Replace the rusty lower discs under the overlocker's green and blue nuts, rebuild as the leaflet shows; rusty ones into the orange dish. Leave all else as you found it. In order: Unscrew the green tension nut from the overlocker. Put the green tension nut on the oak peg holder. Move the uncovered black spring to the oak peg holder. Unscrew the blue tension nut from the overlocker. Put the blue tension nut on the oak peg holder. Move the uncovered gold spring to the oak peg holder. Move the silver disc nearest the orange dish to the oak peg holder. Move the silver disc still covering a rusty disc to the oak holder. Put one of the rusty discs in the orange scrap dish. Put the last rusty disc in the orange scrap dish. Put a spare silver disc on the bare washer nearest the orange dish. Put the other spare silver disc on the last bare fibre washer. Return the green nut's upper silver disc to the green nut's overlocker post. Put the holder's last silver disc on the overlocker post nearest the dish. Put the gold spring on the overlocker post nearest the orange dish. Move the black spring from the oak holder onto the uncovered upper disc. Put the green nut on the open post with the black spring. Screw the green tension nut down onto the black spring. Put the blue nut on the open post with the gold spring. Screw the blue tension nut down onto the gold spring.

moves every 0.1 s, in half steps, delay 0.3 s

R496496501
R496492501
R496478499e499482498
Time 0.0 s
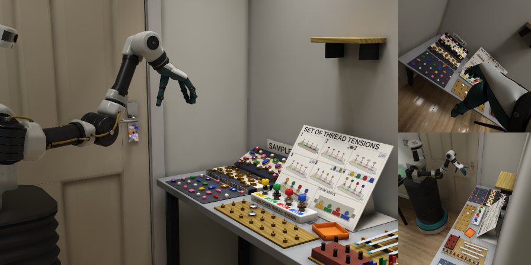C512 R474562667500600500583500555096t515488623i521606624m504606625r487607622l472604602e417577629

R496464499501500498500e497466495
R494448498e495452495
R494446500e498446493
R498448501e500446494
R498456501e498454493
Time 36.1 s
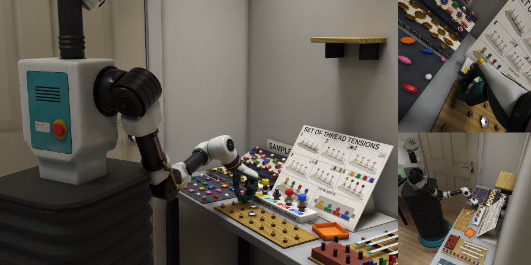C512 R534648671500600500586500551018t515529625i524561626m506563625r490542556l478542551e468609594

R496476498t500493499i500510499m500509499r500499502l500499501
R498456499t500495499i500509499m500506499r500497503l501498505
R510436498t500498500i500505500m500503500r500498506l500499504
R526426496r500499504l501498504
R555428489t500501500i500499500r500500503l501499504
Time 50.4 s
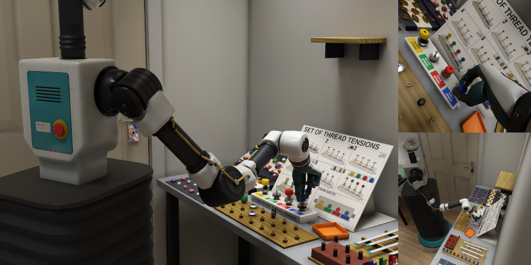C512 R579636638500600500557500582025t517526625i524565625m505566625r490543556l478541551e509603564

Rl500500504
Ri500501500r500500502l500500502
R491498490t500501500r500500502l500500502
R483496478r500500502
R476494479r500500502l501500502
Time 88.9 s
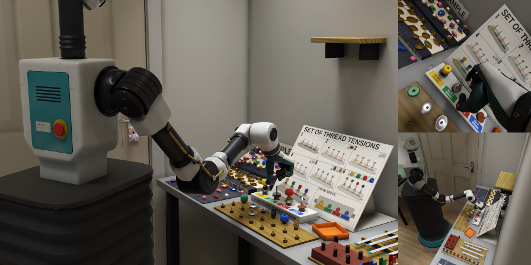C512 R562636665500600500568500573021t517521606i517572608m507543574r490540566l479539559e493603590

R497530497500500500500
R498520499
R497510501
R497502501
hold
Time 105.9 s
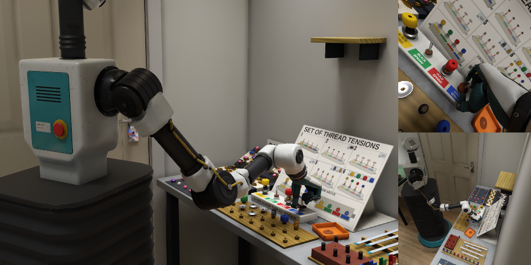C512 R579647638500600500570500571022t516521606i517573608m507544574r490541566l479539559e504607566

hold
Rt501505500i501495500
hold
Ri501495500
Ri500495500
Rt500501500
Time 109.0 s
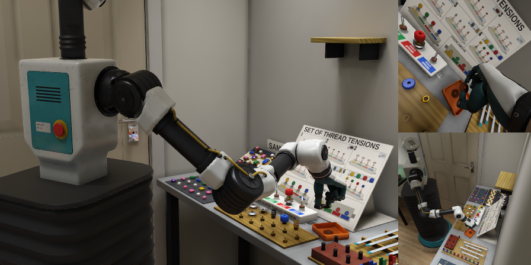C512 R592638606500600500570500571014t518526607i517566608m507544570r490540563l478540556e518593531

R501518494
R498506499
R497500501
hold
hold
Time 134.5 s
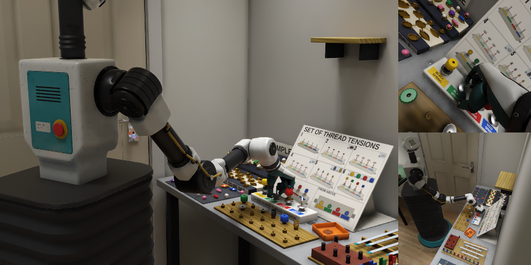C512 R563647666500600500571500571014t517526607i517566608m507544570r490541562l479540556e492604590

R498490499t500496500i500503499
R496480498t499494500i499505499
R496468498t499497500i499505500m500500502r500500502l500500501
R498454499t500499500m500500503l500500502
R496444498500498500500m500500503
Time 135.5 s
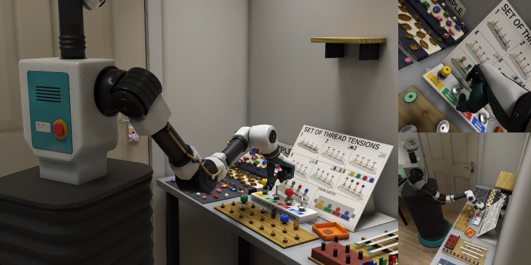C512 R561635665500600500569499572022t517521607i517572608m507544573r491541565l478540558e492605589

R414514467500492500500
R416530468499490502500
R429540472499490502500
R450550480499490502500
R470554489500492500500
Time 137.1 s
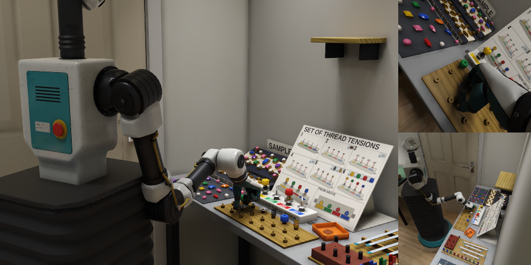C512 R532653654500600500557500582021t517521607i517572608m507544574r491540566l478539559e470619573

Rt499498500i500499499
Ri500499499m500500498r499501498l501500499
Rt500501499i501498499m500500497l501500498
Rt500501500i500498500r500500497
Rm500500498r500500498l500501498
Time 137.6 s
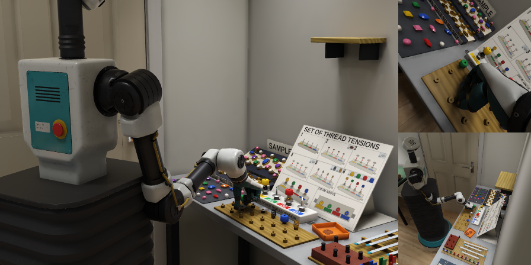C512 R532653654500600500557500582015t517525606i517566607m507544574r491540566l478539559e470619573

hold
hold
Rr500500499
hold
hold
hold
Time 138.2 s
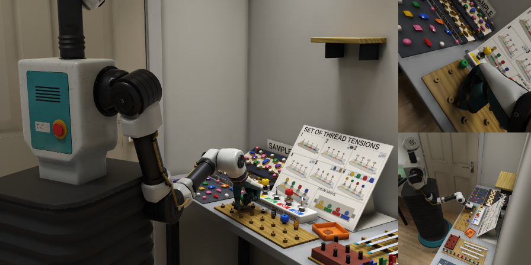C512 R532653654500600500557500582015t517525606i517566607m507544570r490540562l479540556e470619573

R500494500
R500486500
R497474501
R497462501
R507448505500504500500
R520438509500508500500
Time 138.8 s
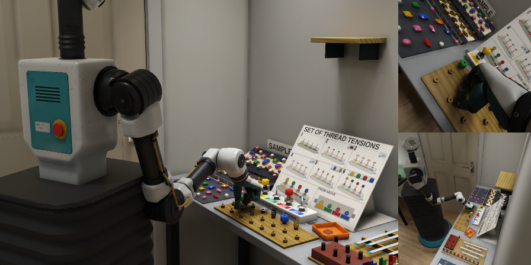C512 R533651653500600500557500582014t517525606i517566608m507544570r490540562l479540556e470619573

R540442517500508500500
R562450527500506500500
R576464531500508500500
R579476530500508500500
R569488527501508498500
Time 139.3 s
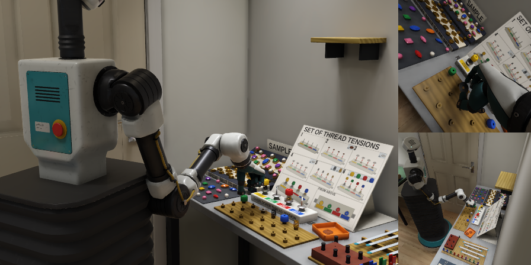C512 R539638657500600500561500580014t517525606i517566608m507544570r490540562l479540556e479614580

R557494525501508498500
R546502520501508498500
R535506515501508498500
R519508506501508498500
R507506503501506498500
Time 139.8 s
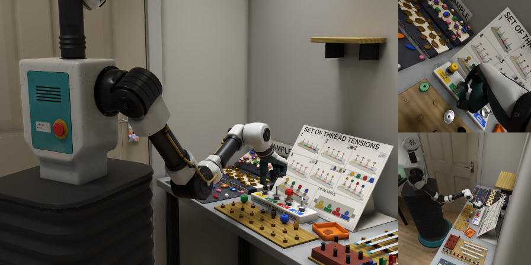C512 R559634664500600500566500575014t517525606i517566608m507544570r490540562l479540556e492605589

R500504500500504500500
R498498499
hold
hold
hold
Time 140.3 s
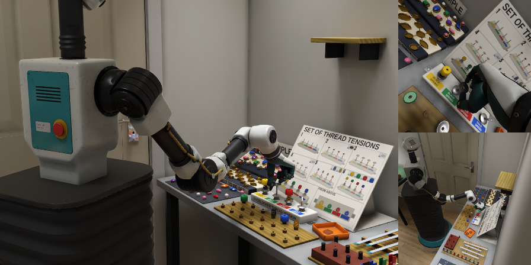C512 R563637666500600500570500571014t517525606i517566608m507544570r490540562l479540556e493603590

hold
R496494498
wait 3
R498500499
R500502500
R500502500
R498502499
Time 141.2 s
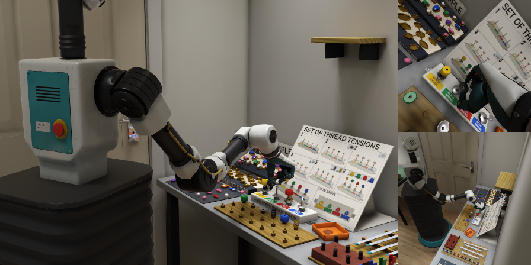C512 R563637666500600500570500571014t517525606i517566608m507544570r490540562l479540556e493603590

R498502499
hold
R498498499
hold
hold
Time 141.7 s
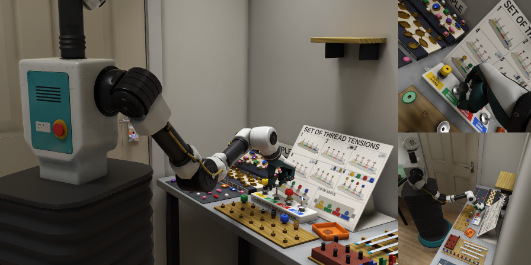C512 R563638666500600500570500571014t517525606i517566608m507544570r490540562l479540556e493603590

hold
R496500498
R496504498t500501499i501498499
R496508498
R497510501
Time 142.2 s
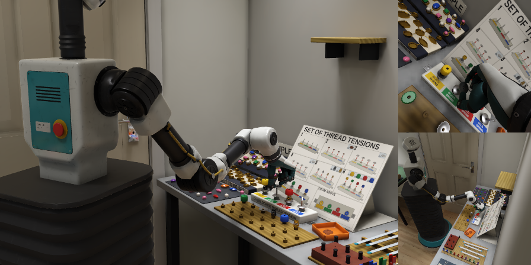C512 R563639666500600500570500571014t517525606i517566608m507544570r490540562l479540556e493603590

R497508501
R498502499
R496500498
R496502498
hold
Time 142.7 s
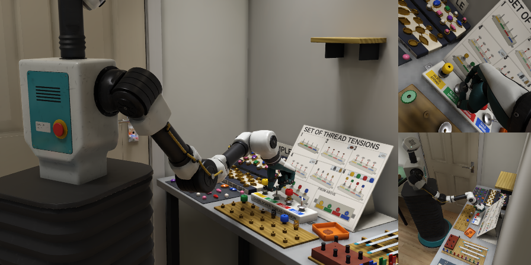C512 R563642666500600500570500571014t517525606i518566607m507544570r490540562l479540556e493604590

hold
hold
R498502499
R498510499
R498514499
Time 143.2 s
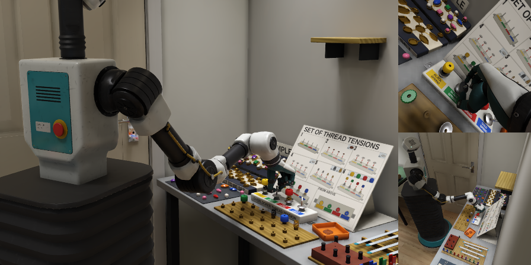C512 R563642666500600500570500571014t517525606i518566607m507544570r490540562l479540556e493604590

R497510501
hold
R496498498
hold
hold
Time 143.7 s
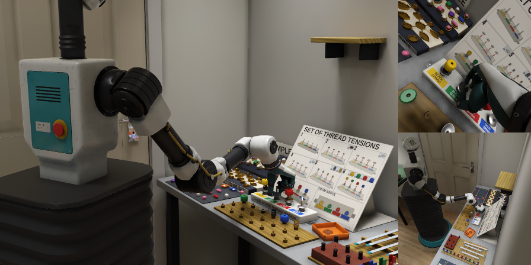C512 R563646666500600500570500571014t517525606i518566607m507544570r490540562l479540556e492604590

hold
R498496499t500501500i500498500
R498494499i500499500
Rt500499500i500501500
R497492501t500497500i500503499
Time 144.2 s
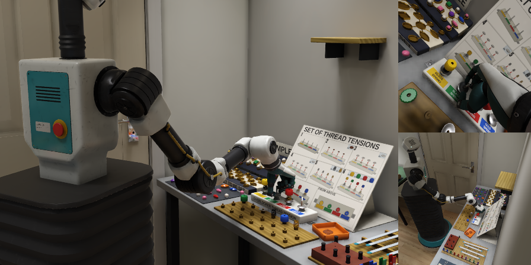C512 R563646666500600500570500571014t517525606i518566607m507544570r490540562l479540556e492604590

R497482501t500495501i500504500
R496472498t499497500i499505500m500500502r500500502l500500501
R496458498m500500503l500500502
R495450496r500500502l500499503
R490454489500490500500m500500502r500500502
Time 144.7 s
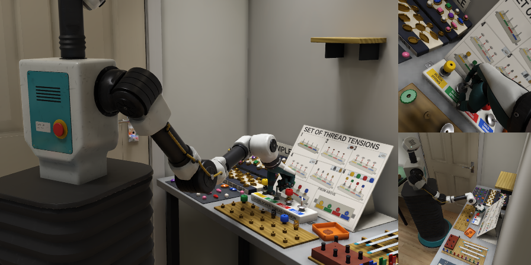C512 R563643666500600500570500571020t517521607i518570607m507544571r490540563l478540556e493604590

R479468473500480500500
R463486454500478500500
R452500440500478500500r500500501
R449522437500476500500
R454540441500476500500
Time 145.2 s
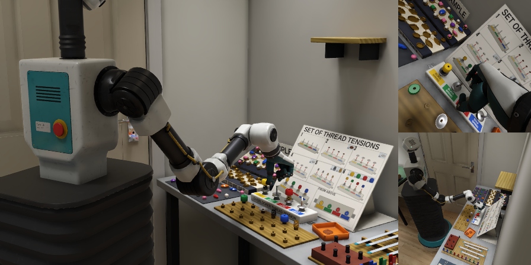C512 R560634662500600500563500577021t516521606i517572607m507544574r490540565l478539559e494605587

R466554457500476500500
R481558479500478500500
R491552492
R496538498500496500500
R497524501
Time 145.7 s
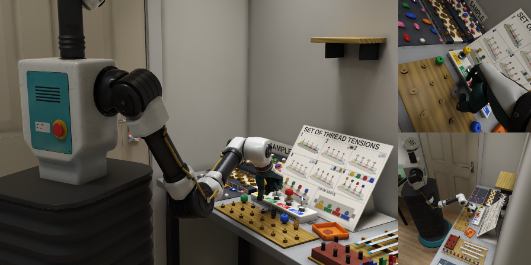C512 R549644648501600500545499589021t516521606i517572607m507544574r490540566l478539559e490614568

R497514501
R498504499
hold
hold
hold
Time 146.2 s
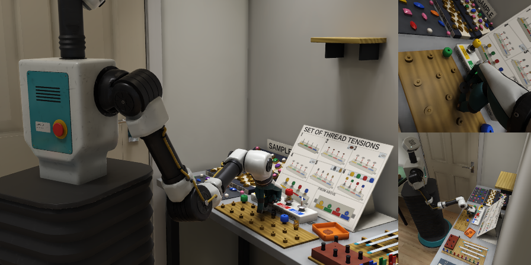C512 R549653647500600500542500591021t516521606i517572607m507544574r490540566l478539559e488615565

Rt501505500i500496500
hold
Ri500496500
Rt500502500i500496500
hold
Rt500499500i500500501
Ri500499499m500500499r500500499l501500499
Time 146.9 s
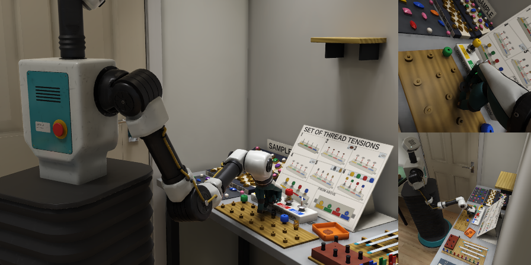C512 R549653647501600500542499591014t517526606i517567607m507544574r490540566l478539559e488615565

Rm500500498r500500498l501500498
Rt500501499i500498499m500500497r500500497
Rl500501498
Rt500501500m500500498r500501498
hold
hold
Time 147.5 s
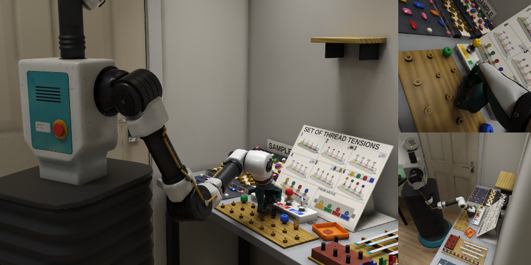C512 R549653647501600500542499591014t517526606i517566607m507544571r490540564l479539557e488615565

R497492501
R497486501
R498474499
R500462500500502500500
R505446498500506500500
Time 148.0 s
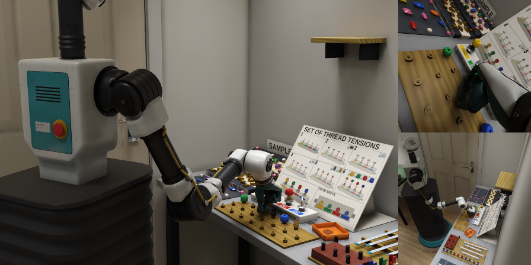C512 R549652647500600500542500591014t517526607i517566607m507544570r490541562l479540556e489615565

R516434494500512500500
R537432485500516500500
R559438480500516500500
R576454476499514502500
R582472472499514502500
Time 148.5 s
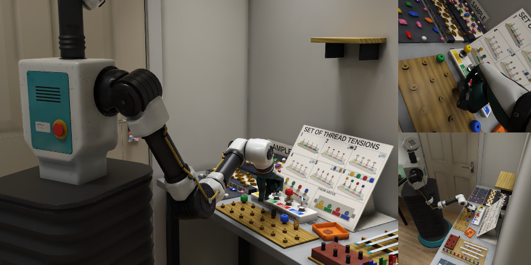C512 R552640646501600500547499588014t517526607i517566607m507544570r490541562l479540556e494613565

R576490474500516500500
R564502478501516498500
R548510484501516498500
R532516487501516498500
R516516494498516499500
